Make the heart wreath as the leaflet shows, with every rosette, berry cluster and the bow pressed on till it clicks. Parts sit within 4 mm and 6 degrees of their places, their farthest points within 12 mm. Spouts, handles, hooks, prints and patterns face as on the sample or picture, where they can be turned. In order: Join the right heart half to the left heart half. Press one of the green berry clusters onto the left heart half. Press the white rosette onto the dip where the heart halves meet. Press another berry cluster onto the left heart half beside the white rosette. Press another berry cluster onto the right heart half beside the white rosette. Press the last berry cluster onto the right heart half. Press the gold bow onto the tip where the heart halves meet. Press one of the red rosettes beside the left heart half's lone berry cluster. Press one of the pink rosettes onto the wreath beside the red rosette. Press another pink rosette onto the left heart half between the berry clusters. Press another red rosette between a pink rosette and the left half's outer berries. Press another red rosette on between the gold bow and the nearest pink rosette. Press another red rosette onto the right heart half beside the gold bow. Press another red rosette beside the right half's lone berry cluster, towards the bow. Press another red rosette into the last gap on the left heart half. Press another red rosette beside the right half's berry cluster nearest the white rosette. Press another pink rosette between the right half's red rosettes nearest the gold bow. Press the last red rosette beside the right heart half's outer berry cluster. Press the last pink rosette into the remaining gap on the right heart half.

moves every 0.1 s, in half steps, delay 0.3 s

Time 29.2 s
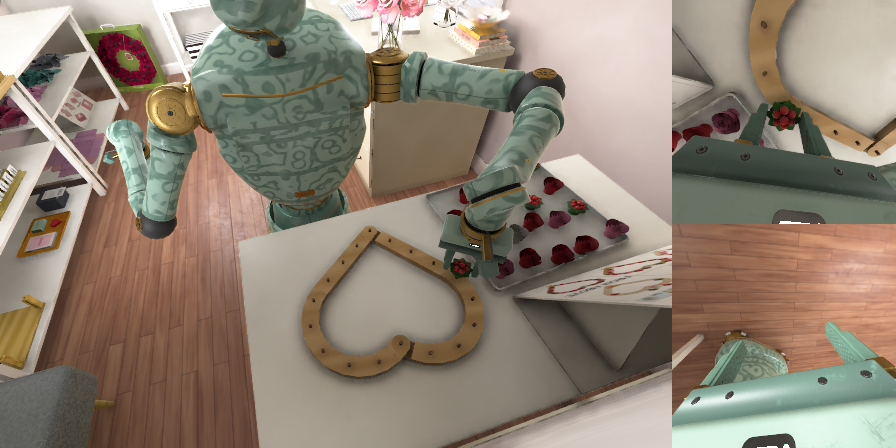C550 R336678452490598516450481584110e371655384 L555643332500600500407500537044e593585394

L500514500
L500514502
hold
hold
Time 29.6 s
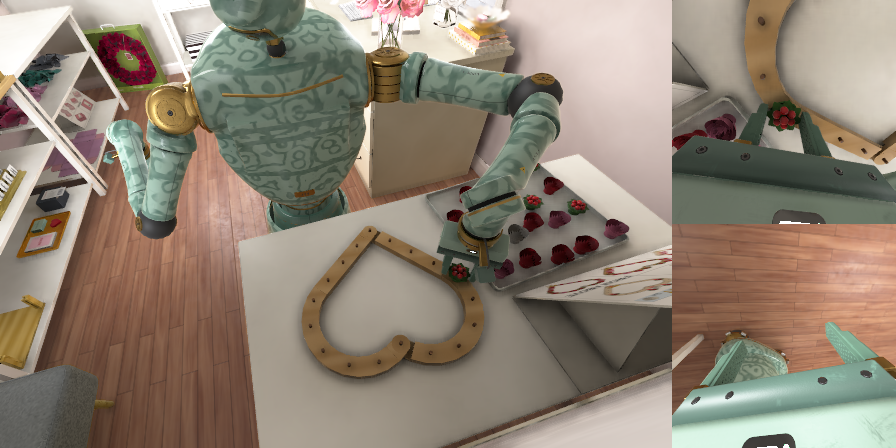C550 R336678452490598516450481585110e371655384 L555647332500600499407500537044e593587394

L500514502
L500516502
L500518502
L500518502
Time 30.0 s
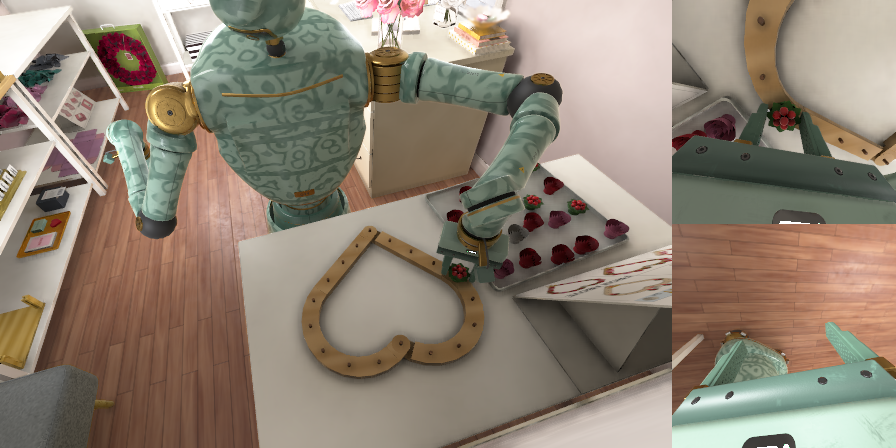C550 R336678452490598516450481584110e371655385 L555647332500600499407501537044e593588394

L500518502
hold
L500516502
hold
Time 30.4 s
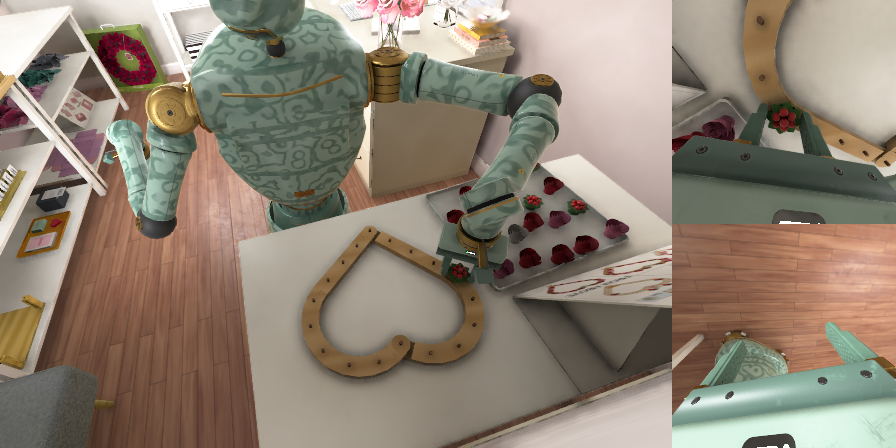C550 R336678452490598516450481585110e371655385 L555648332500600499407501537044e593588394

hold
hold
L500506502502500500514
L500500502502500500518
L500498502
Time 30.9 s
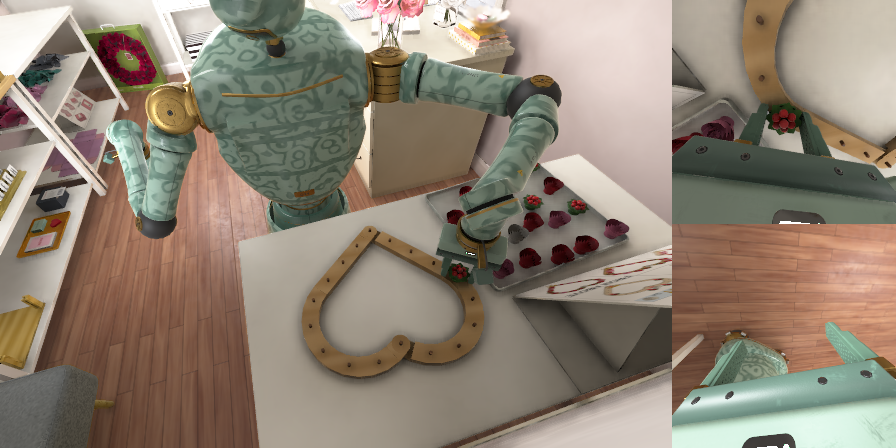C550 R336678452490598516450481585110e371655385 L555649332500600499407501537044e593588394

L500492502
L500484502
L500474500
L500464498
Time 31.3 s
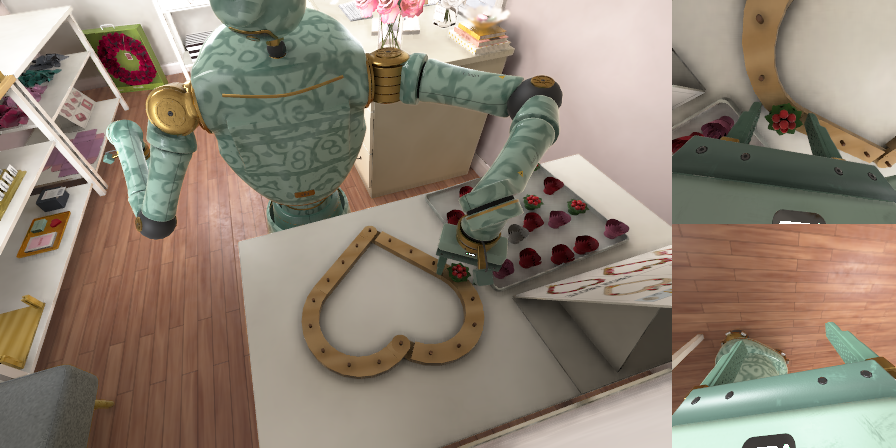C550 R336678452490598516450481585110e371655384 L555648332500600500407500537062e593588394

L498460500
L498474500
L500490500
hold
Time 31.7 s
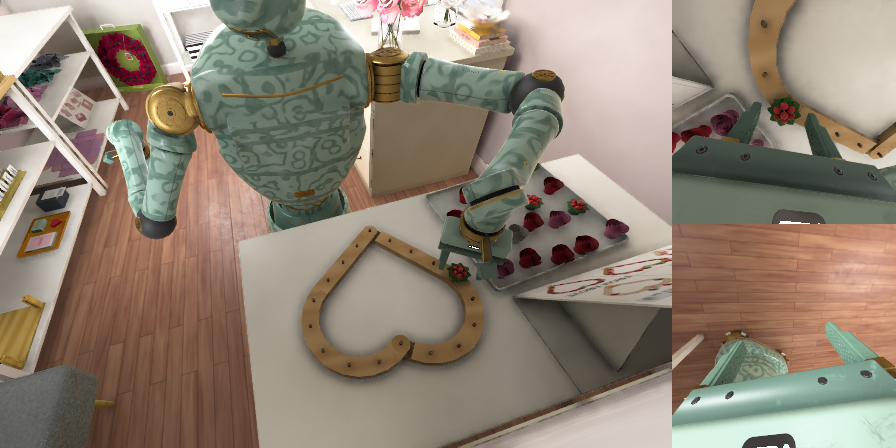C550 R336678452490598516450481585110e371655384 L555643332501600500407501537062e593586394

hold
L500500502500500500460
L500500502500500500460
L500500500500500500465
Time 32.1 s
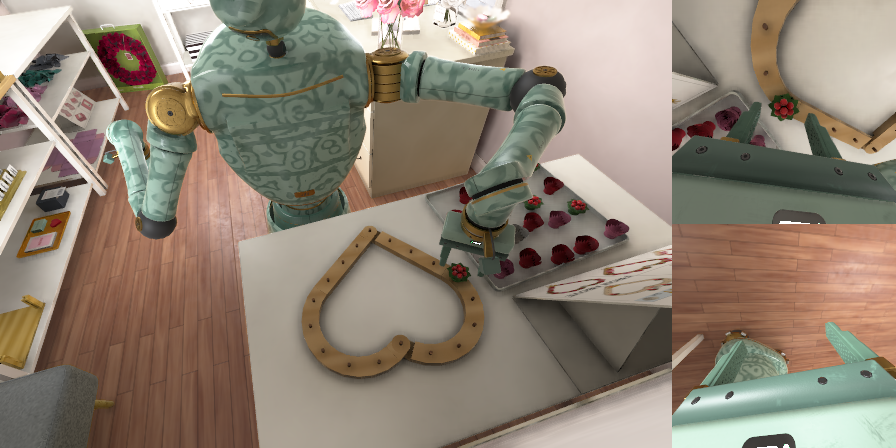C550 R336678452490598516450481584110e371655384 L555640332501600500407500537062e593584394

hold
hold
hold
hold
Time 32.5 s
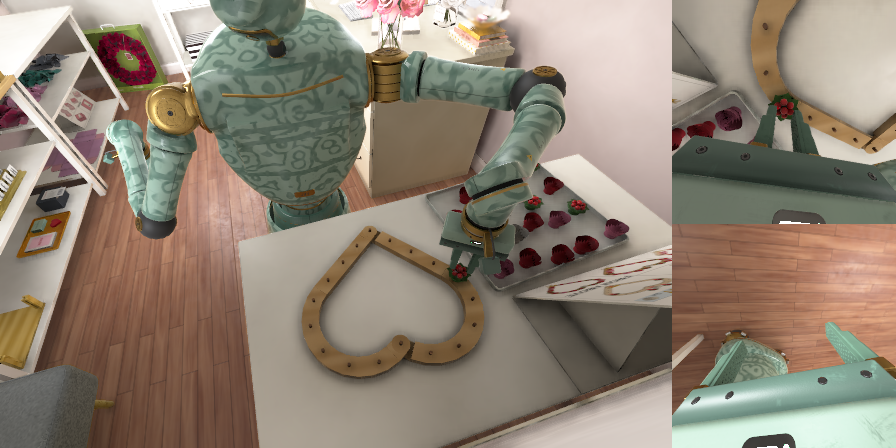C550 R336678452490598516450481585110e371655384 L555640332501600500407500537009e593584394

L500502502
L500506502
L500510500
L500514500
L500516502
L500524502
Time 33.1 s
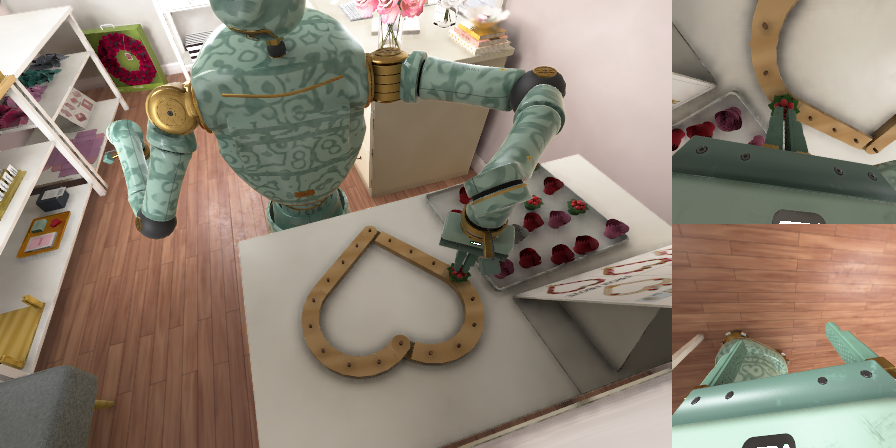C550 R336678452490598516450481585110e371655384 L555641332501600500407500537005e593584394

L500530502
L500532502
L500534502502500501500
hold
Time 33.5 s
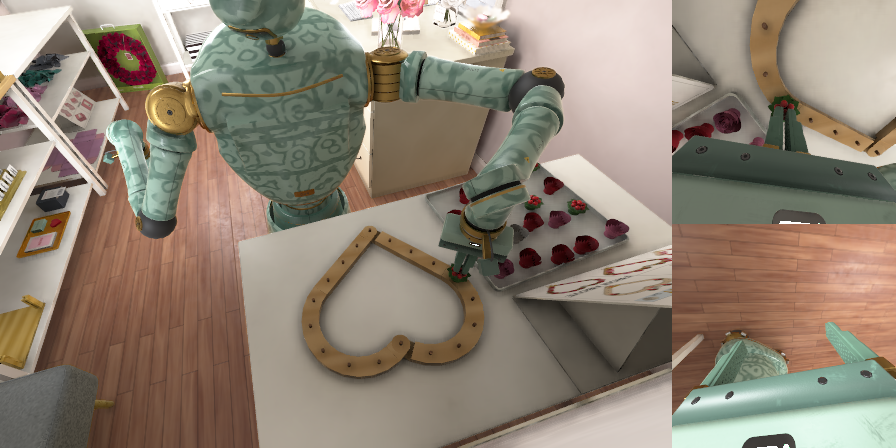C550 R336678452490598516450481585110e371655385 L555642332501600499407501537005e593585394

hold
L500516502
L500500502
L500488502
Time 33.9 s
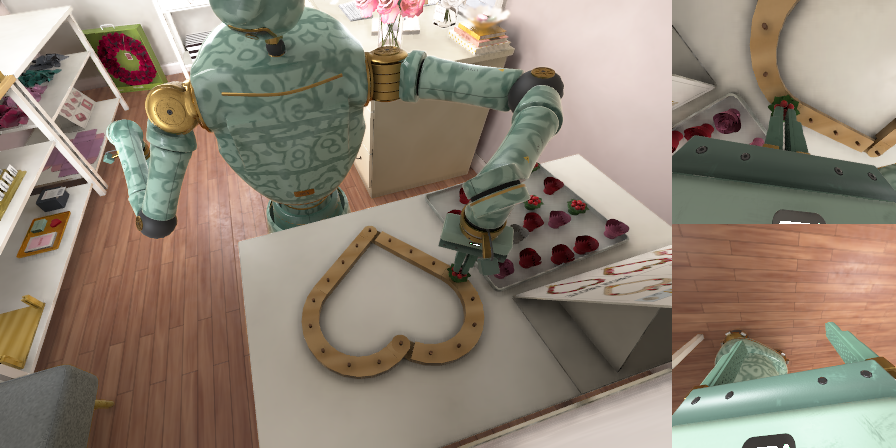C550 R336678452490598516450481585110e372655385 L555642332500600499407501537005e593585394

L503476503500500500540
L518464514500500500540
L537460526500500500540
L559472539500500500523
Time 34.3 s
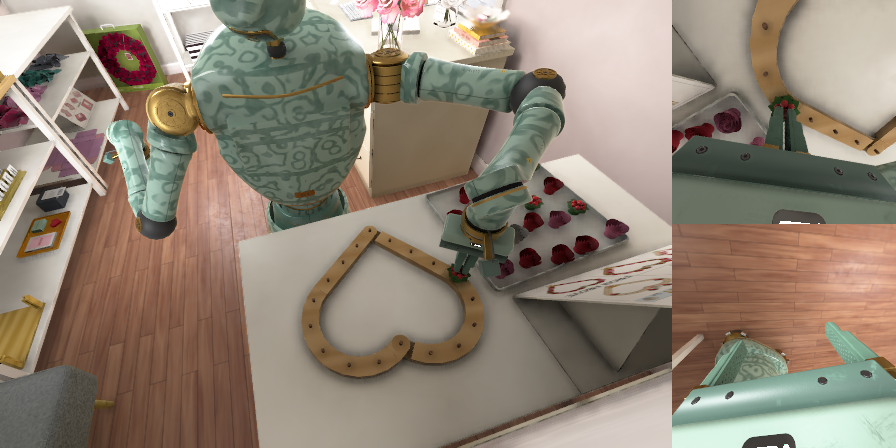C550 R336678452490598516450481585110e371655384 L555641332500600500407500537005e593585394

L576490549500502500500
L584500555
L584500555
L581504554
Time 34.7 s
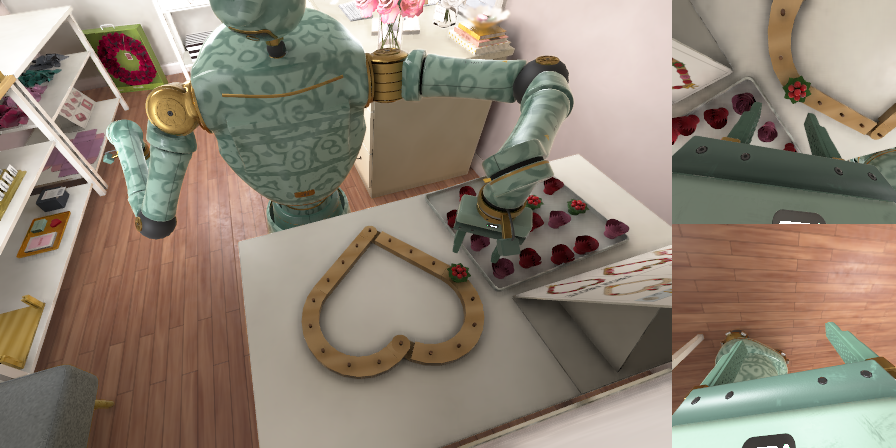C550 R336678452490598516450481585110e371655384 L563634337500600500407500537063e597582402

L578510551500502500500
L566518543
L552522535
L534520522502500500500
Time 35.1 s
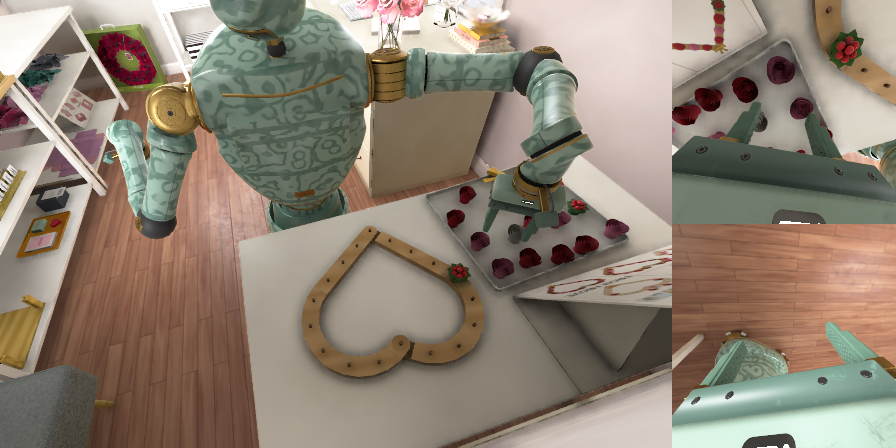C550 R336678452490598516450481585110e371655385 L581634349500600500408500538063e602585419

L520514514
L508508506
hold
hold
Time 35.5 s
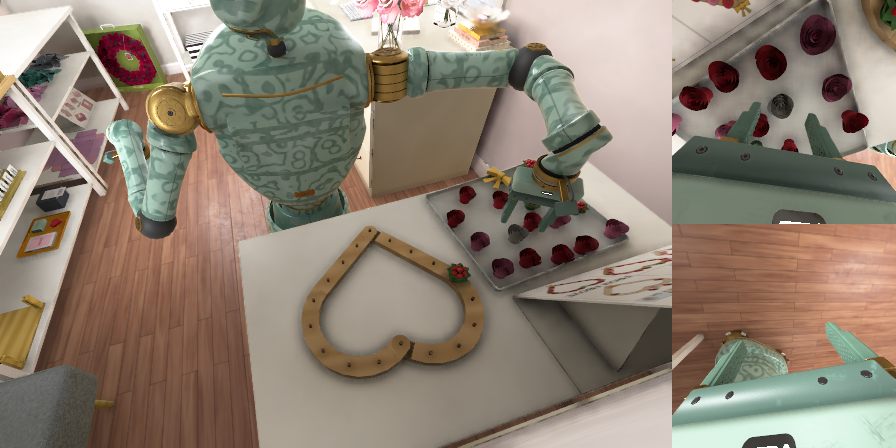C550 R336678452490598516450481585110e371655385 L593638356500600500408500539063e604588428

hold
hold
hold
hold
hold
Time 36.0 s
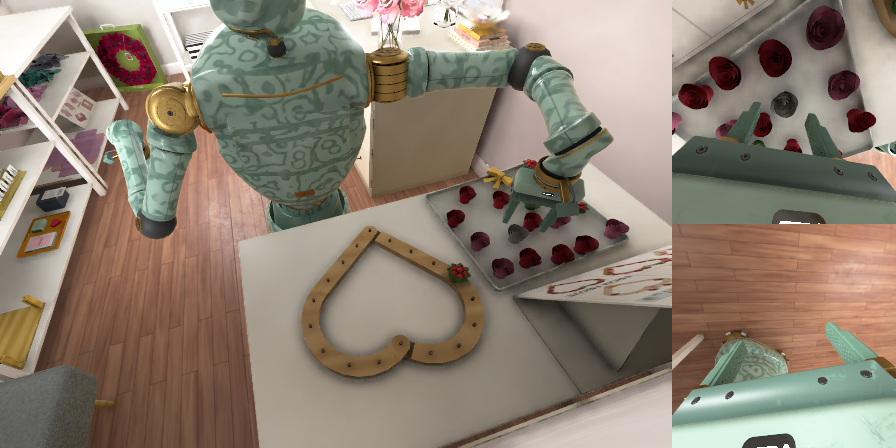C550 R336678452490598516450481584110e371655384 L594639357500600500408500539063e604588429

hold
L500520498
L500542498
L500546500
L500540502
L500526502
L500514500498500500471
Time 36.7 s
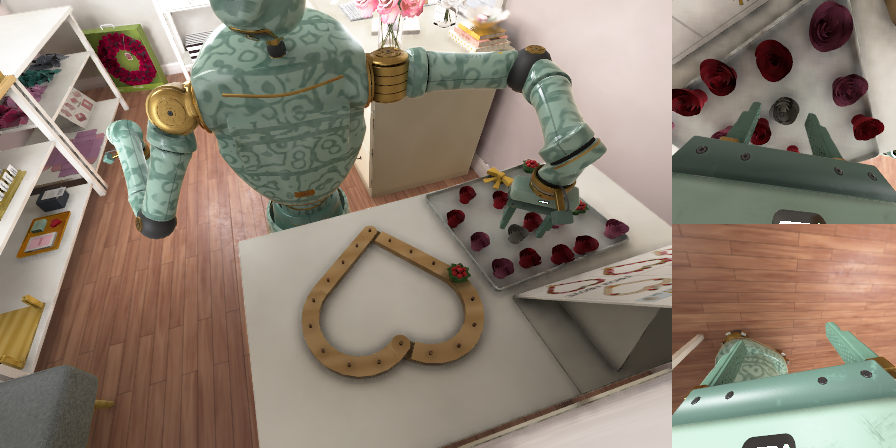C550 R336678452490598516450481585110e371655385 L594644357500600500408500539063e604589429

hold
hold
hold
L500486502
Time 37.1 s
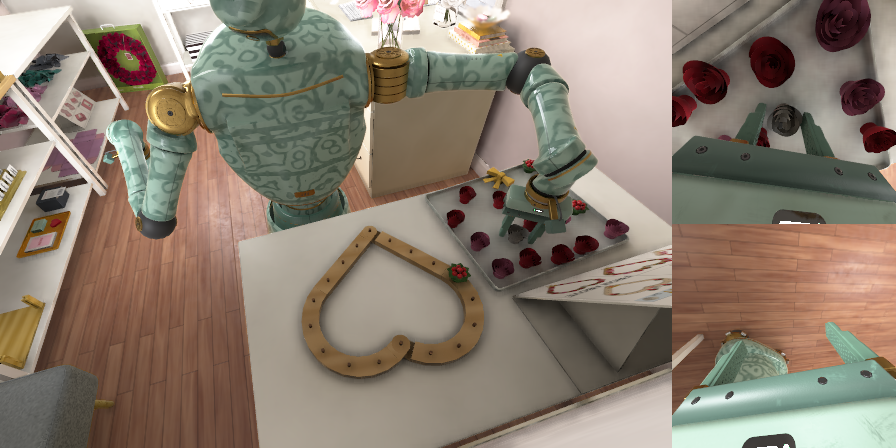C550 R336678452490598516450481585110e371655384 L594651357500600500408500539046e604590429

L500472502
L498450499
L495430495
L477428481e498478476
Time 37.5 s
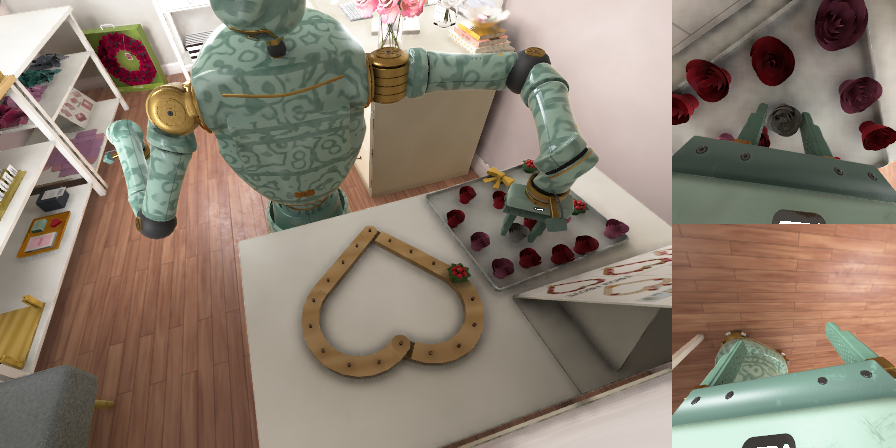C550 R336678452490598516450481584110e371655384 L594649357500600500408500539046e604590429

L454438462e494472452
L436462448
L425488438
L422500435500500500500
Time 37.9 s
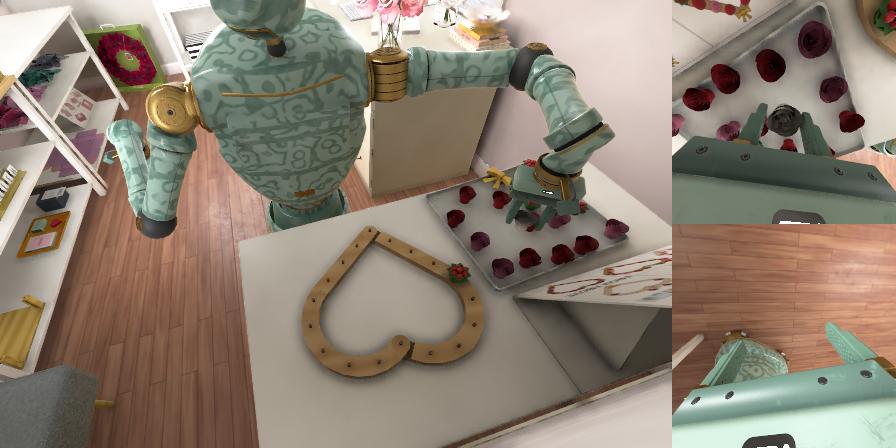C550 R336678452490598516450481585110e371655385 L591634354500600499408500539046e603587427

L420500435
L421498437
L421500437
L420500435
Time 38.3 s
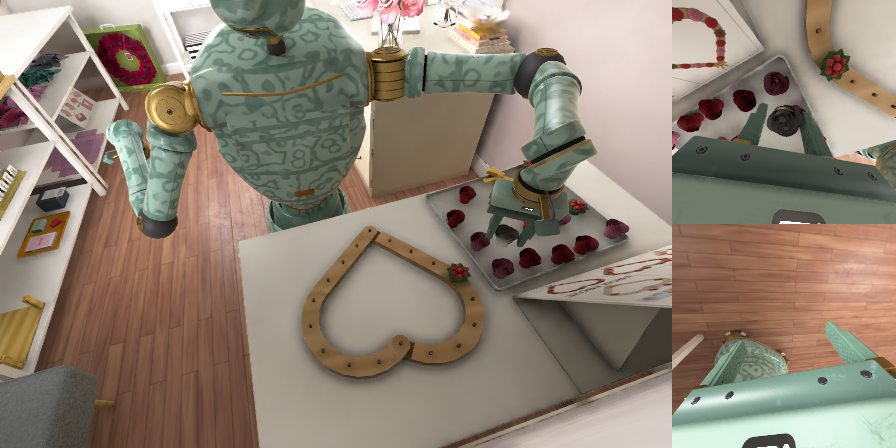C550 R336678452490598516450481584110e372655385 L574632341500600500408500539046e600583411

L420498435
L422498435
L422498435
L420498435
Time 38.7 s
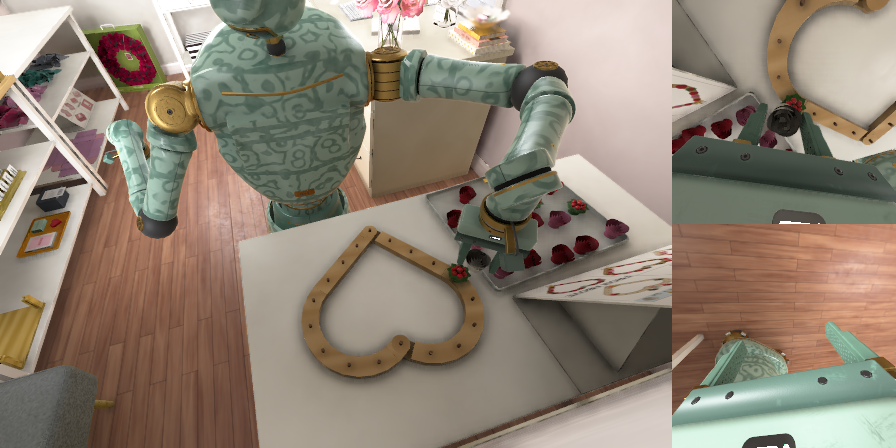C550 R336678452490598516450481584110e372655385 L556632326500600501408500539046e591581393

L420500435
L422500435498500499500
L424500436
L435504446
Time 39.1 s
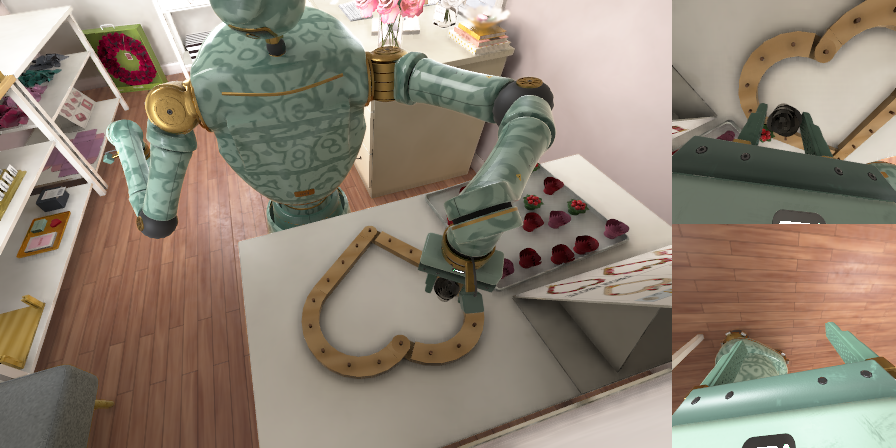C550 R336678452490598516450481584110e372655385 L538631312500600501408499539046e578580376

L451508459
L473514476
L492518492
L500512500
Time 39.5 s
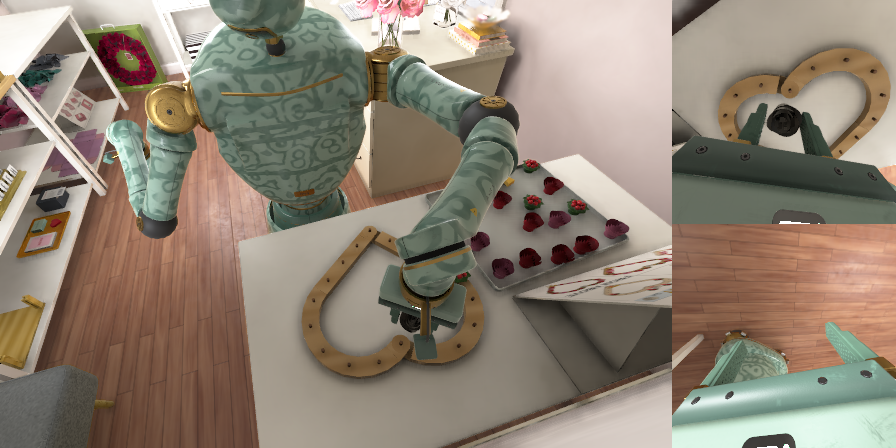C550 R336678452490598516450481584110e372655385 L522632300500600501408500539046e559580364

hold
hold
hold
hold
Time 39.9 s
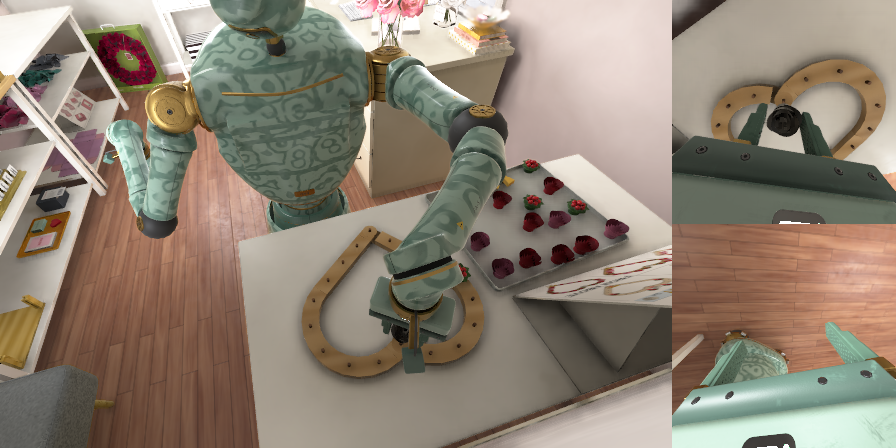C550 R336678452490598516450481584110e372655385 L520635298500600500408500539046e555583361

hold
hold
hold
L502498501
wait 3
L501518504e506502500
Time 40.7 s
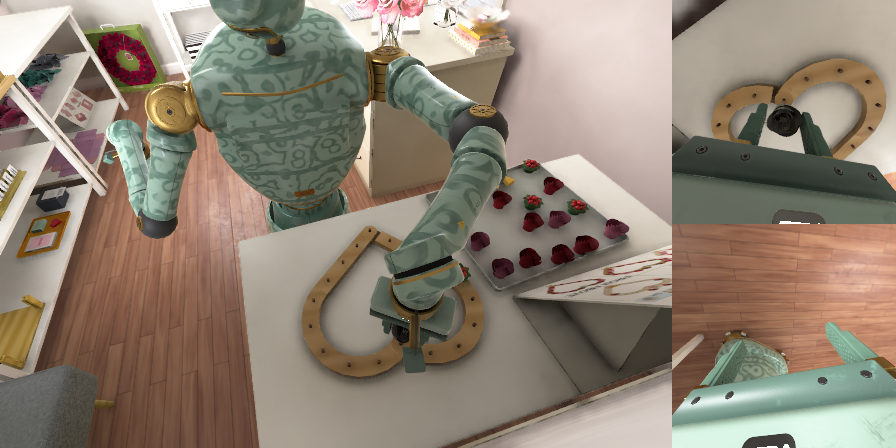C550 R336678452490598516450481584110e372655385 L520635298500600500408500539046e555583362

L502536508
L501540506
L500534502
L500526502
L500520500
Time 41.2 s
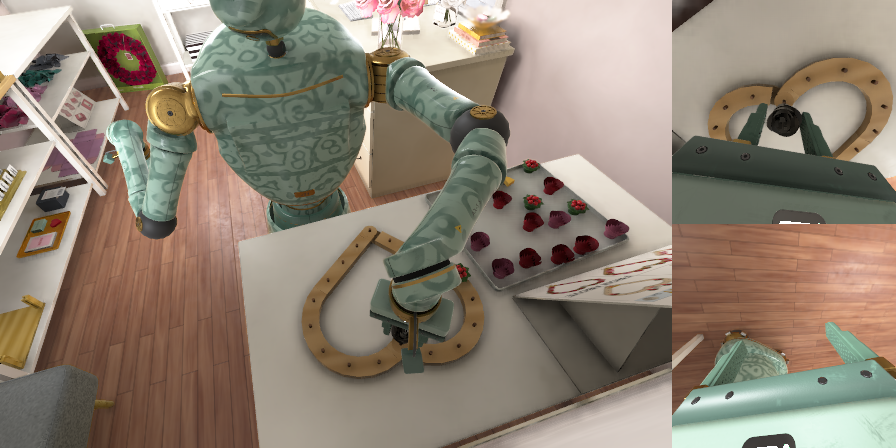C550 R336678452490598516450481584110e371655385 L521639298500600500408500539046e556584362

L500522502
L500522502
L500514500
hold
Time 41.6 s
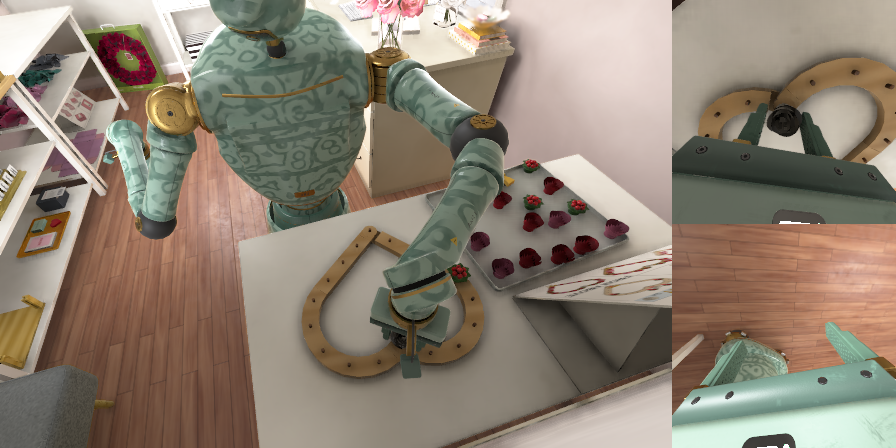C550 R336678452490598516450481585110e371655384 L521646299500600500408500539046e557587362

hold
L502506501500498500513
L502500501500498500517
L500498502
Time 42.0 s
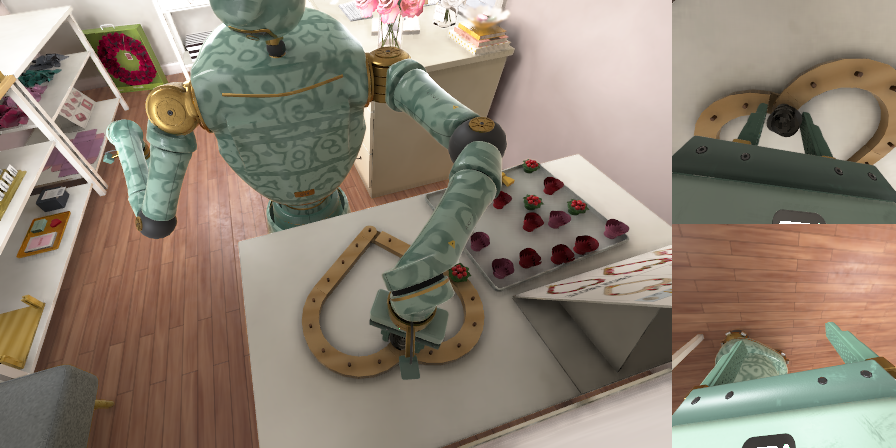C550 R336678452490598516450481585110e371655385 L521647299500600499408500539046e556589362

L498490500
L500482500
L502470501
L508446508500494500500
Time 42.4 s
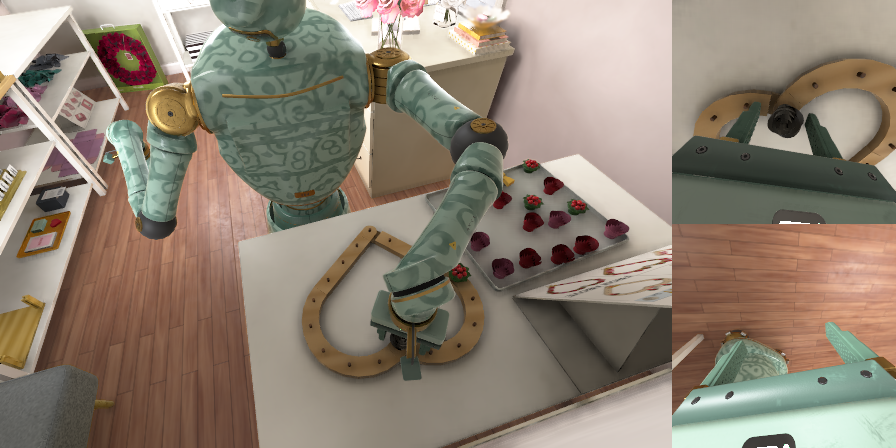C550 R336678452490598516450481584110e371655384 L521648299500600500408500538063e557589362

L520430522500488500500
L546448544500482500500
L570478565502478501500
L583494576502476501500
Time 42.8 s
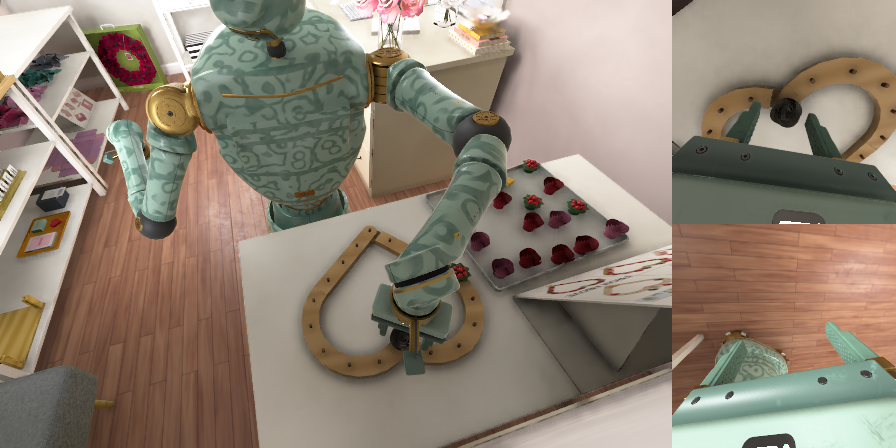C550 R336678452490598516450481584110e371655384 L522641299500600499407500537063e558585362

L583498578502476500500
L581500579502476500500
L581502579502476500500
L583502578502476500500
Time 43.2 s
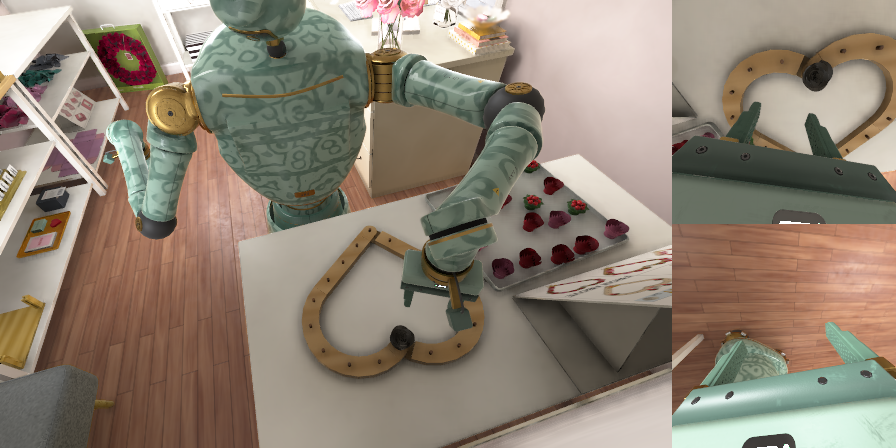C550 R336678452490598516450481584110e371655385 L535634311500600499402500522063e574579373

L583500578502476501500
L583500578502476501500
L583502578502476500500
L583500578502476500500
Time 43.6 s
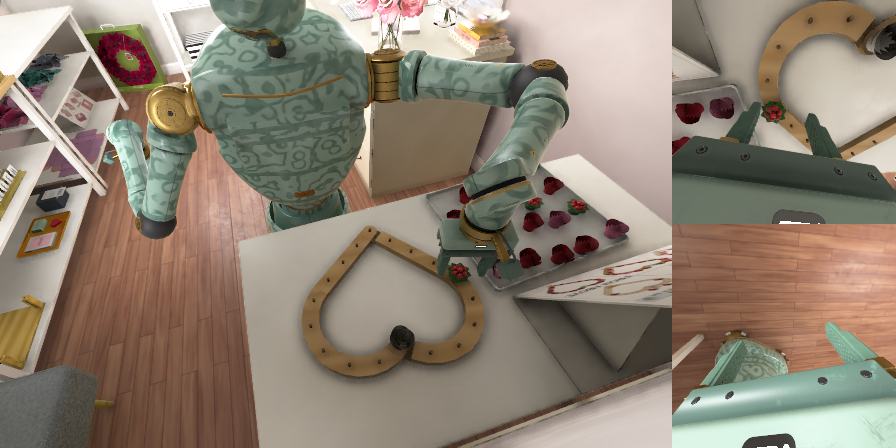C550 R336678452490598516450481585110e371655385 L553634328500600499400500504063e590579391

L581500579502476500500
L581500579502476500500
L583500578500476500500
L583502578502476500500
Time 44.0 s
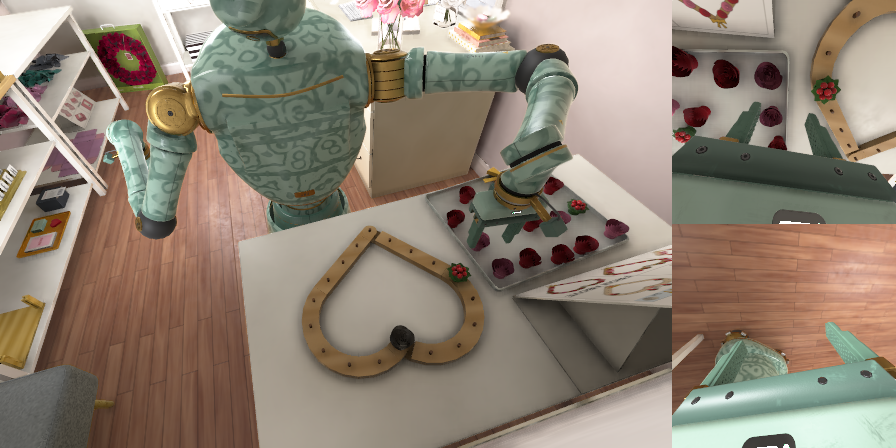C550 R336678452490598516450481585110e371655384 L572634345499600499401499486063e600581412

L583502578502476500500
L583502576502476500500
L580504575501478498500
L570516567501480498500
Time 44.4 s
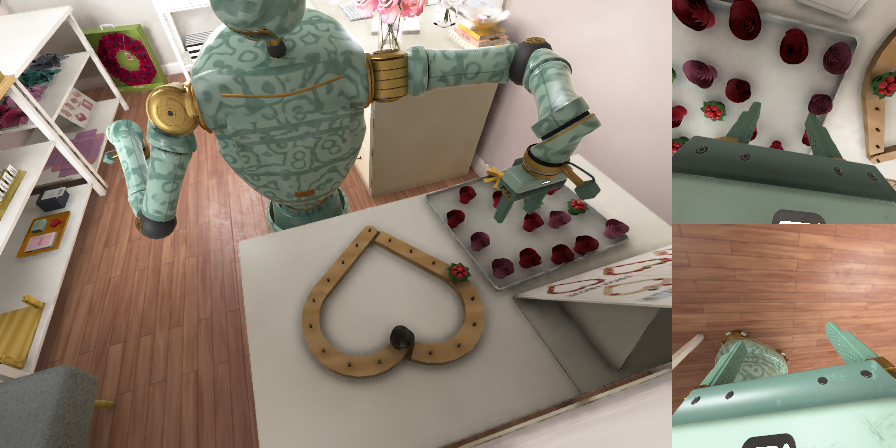C550 R336678452490598516450481585110e371655384 L588634359499600499405499470063e604586433

L559524555502482500500
L540524537500488500500
L522518521500494498500
L509508510
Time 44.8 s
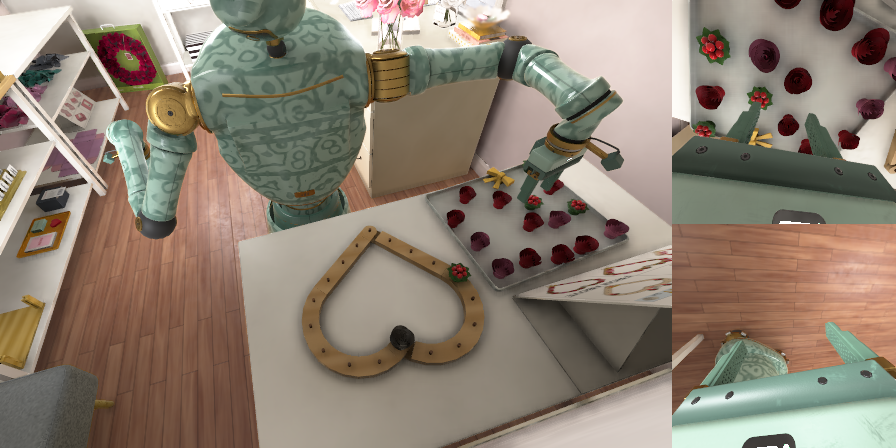C550 R336678452490598516450481585110e371655384 L607636377500600499412499452063e602591449

hold
L500500500
hold
hold
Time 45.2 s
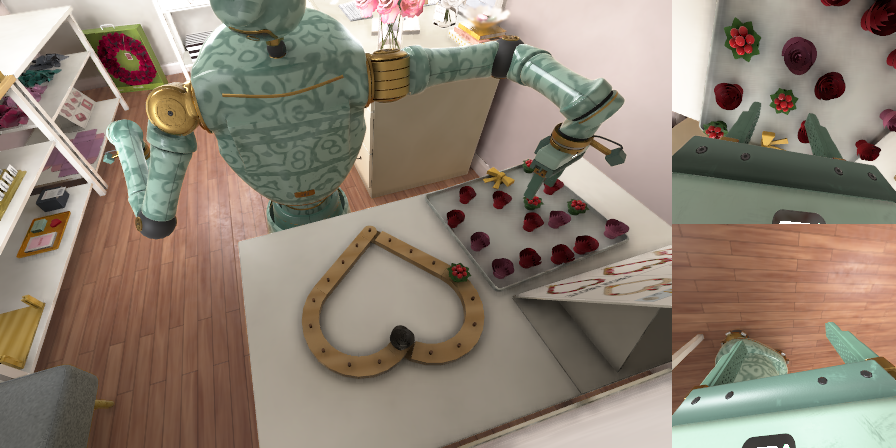C550 R336678452490598516450481585110e371655384 L613639383500600499415500447063e601593454

Re500498500 L501520498e501508496
L503540497
L501544498
L498538500
L499526502500498500500
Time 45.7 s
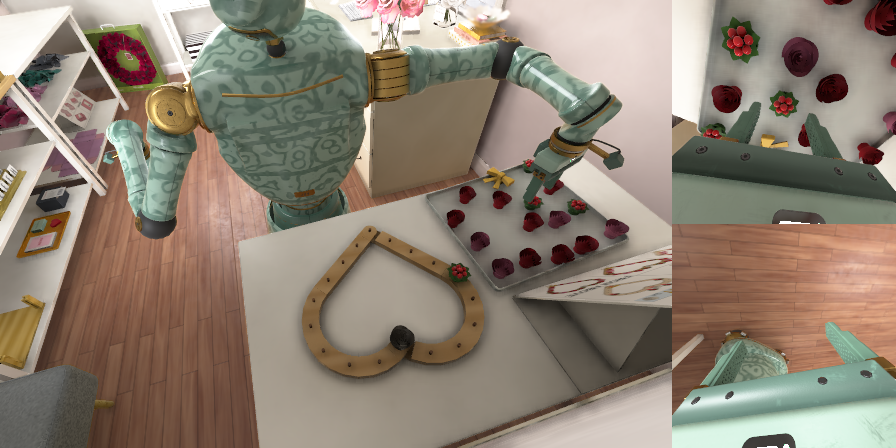C550 R336678452490598516450481584110e371655384 L613643382500600500415500447063e601594454

L500514502500498500470
L500504500500500500500
L500498500
hold
